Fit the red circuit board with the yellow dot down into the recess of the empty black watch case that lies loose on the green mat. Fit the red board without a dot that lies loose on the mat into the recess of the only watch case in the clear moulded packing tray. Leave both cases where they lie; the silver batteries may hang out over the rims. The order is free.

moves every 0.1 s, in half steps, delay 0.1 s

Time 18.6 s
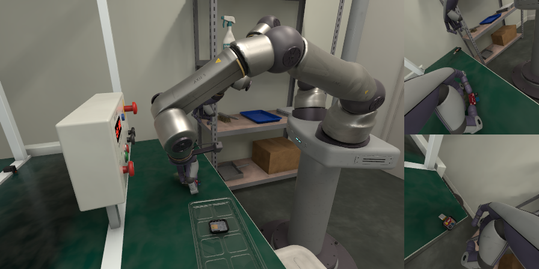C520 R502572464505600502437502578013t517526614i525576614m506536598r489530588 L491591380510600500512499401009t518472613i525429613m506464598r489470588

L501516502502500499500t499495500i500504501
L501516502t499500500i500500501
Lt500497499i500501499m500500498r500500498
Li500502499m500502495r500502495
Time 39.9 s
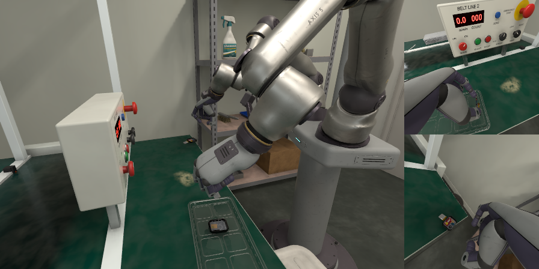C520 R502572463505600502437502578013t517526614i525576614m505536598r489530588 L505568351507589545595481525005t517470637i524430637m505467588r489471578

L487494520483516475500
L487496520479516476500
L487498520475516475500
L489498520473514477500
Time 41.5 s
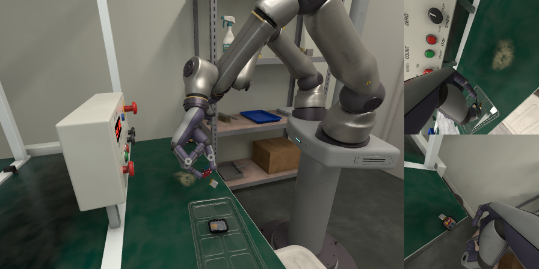C520 R502572463505600502437502578013t517526614i525576614m505536598r489530588 L500567363548573452588460528005t517470637i524430637m505467588r489471578

L498502518466512512500t501496499
L499504520467514517500t501495499i499505499m500500499r500501499
L499504520471514520500t501494499m500501498r500501497
L499506520474516523500i499506499m500501496r500500496
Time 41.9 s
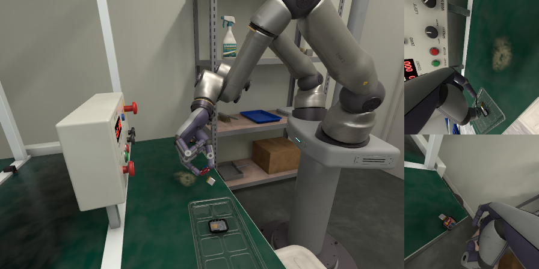C520 R502572463505600502437502578013t517526614i525576614m505536598r489530588 L499567365537565433593475527005t517469637i524431638m505467587r489471577

L500510518479516526500t501493498i499507498m500501495r500500496
L503516513486516532500t499494498i499506498m500501495r500500496
L504520507494514534500t499496499m500500496r500501497
L503520503500510525500t498501501i500498502m500496516r500498515
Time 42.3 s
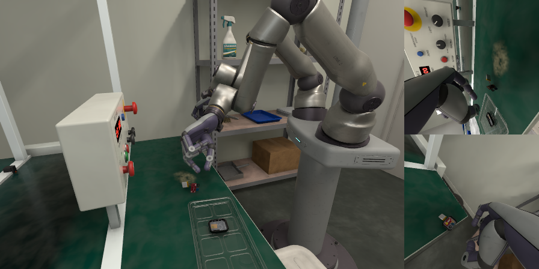C520 R502572463505600502437502578013t517526614i525576614m506536598r489530588 L498569368515560421598499518000t518462635i523438636m505468582r489472572

L501514502503504513500t499502502
L502508500t499500502i500498502
L500504500500500502500t500497501i500502501m500498505
Lt500495500i500504500
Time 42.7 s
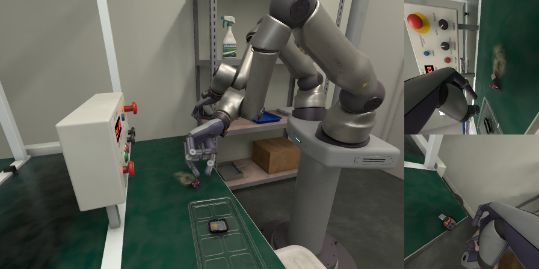C520 R502572463505600502437502578013t517526614i525576614m505536598r489530588 L498572369506562422599508515000t517463637i524435638m505464597r489470588

Lt500493500i500505500
Li499505500
L500500500t499494499
Lt499501500i501494502
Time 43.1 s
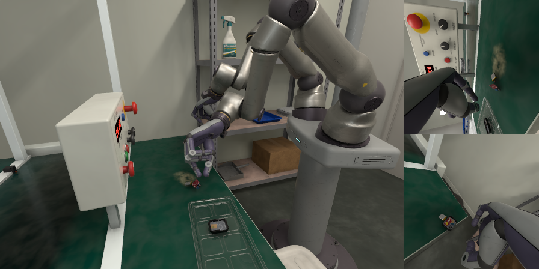C520 R502572463505600502437502578013t517526614i525576614m506536598r489530588 L498572369506562421599509515000t518459638i523441638m505463598r489470588

Lt498519503i502474504
Lt499533503i504461503
Lt498539499i504454497
Lt501532496
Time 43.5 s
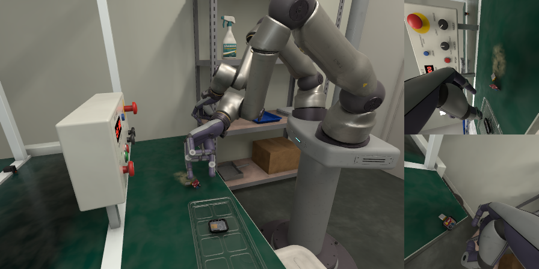C520 R502572463505600502437502578013t517526614i525576614m505536598r489530588 L498572369506562421599509515039t516488640i527403642m505463598r489470588

Lt500524495i502483496
hold
hold
hold
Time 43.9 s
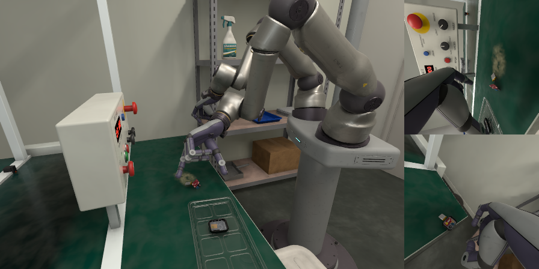C520 R502572463505600502437502578013t517526614i525576614m505536598r489530588 L498572369506562421599509515070t516511636i528386638m505463598r489470588

L498500500508502494500t500493501i500502500
L496500499518504486500t500487501i499508500
L497500497528506478500t500484501i499513500
L495500497533510473500t500488500i499513500
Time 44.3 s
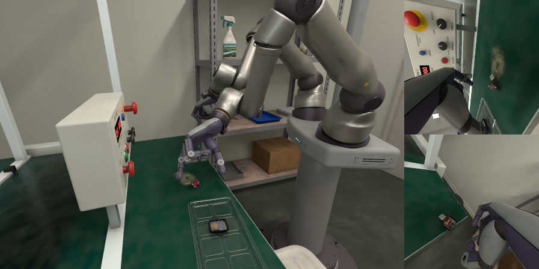C520 R502572463505600502437502578013t517526614i525576614m505536598r489530588 L498572369510568427599500513058t517502637i528392638m505463598r489470588

L495500497536512472500t501490495i499513497
L494500499533516473500t501488487i499513487
L492500498531522475500t500487480i499514478
L490500498530528478500t500490484i500512480
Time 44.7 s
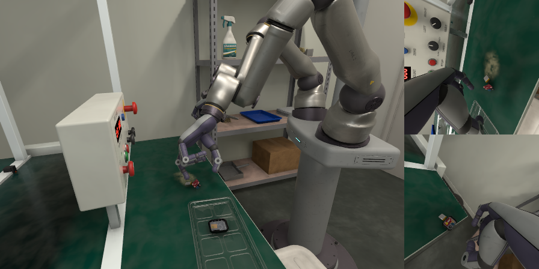C520 R502572463505600502437502578013t517526614i525576614m505536598r489530588 L497573369519581444597477500033t518486629i526410630m506463598r489470588

L490500498526534486500t499491489i499510488
L492500498522540493500t500496498i500504497m500501499r500500499
L494502499519542498500t500499499i500499499m500500501r500500501
L494502499516544500500t500500499i500501500m500500501
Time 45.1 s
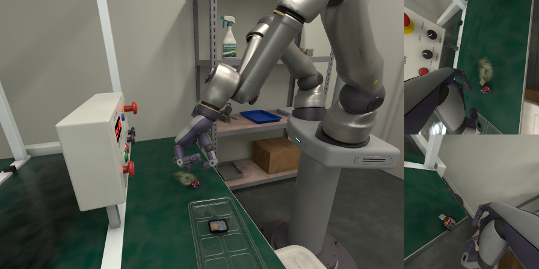C520 R502572463505600502437502578013t517526614i525576614m506536598r489530588 L495574369512589456589471466018t517476616i526420615m506464598r489469588

L496502499514540501500t500494498i499507497m500501498r500501498
L496502499512534501500t500499499i500502499m500499500r500499500
L496502499508526500500t500497499i500503499m500500499r500500499
L496502501504520501500t500501500i500498501m500499501r500499501
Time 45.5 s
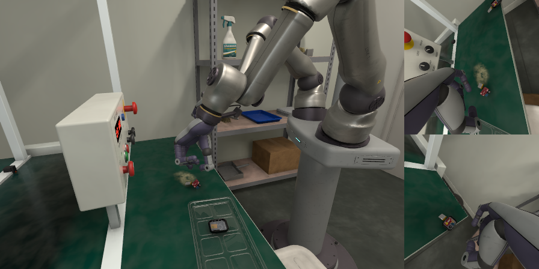C520 R502572464505600502437502578013t517526614i525576614m506536598r489530588 L493574369500593462578476442014t517474614i525424613m505464598r489469588

L498502500502512500500t500501500
L500500500500508500500
L498500500500506500500
L498500500502506499500
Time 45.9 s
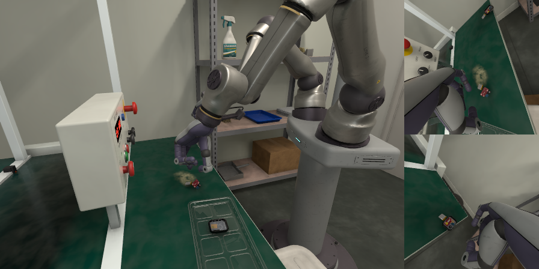C520 R502572463505600502437502578013t517526614i525576614m505536598r489530588 L493575369497593463574477436015t517474614i526423614m505463598r489469588

L499500496502506499500
L499500498502508499500
L498500500502510499500
L500500500503512497500
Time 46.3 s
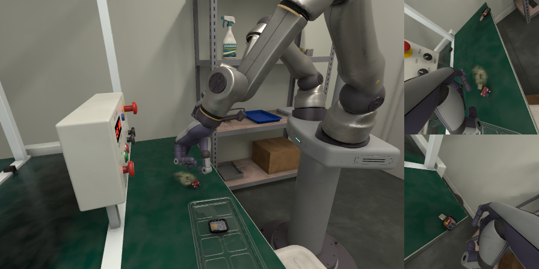C520 R502572463505600502437502578013t517526614i525576614m505536598r489530588 L492575369494593464570478432015t517474614i526423614m506463598r489469588

L500500498503514495500
L498500500507516496500
L497500505509522496500
L496500509508526500500
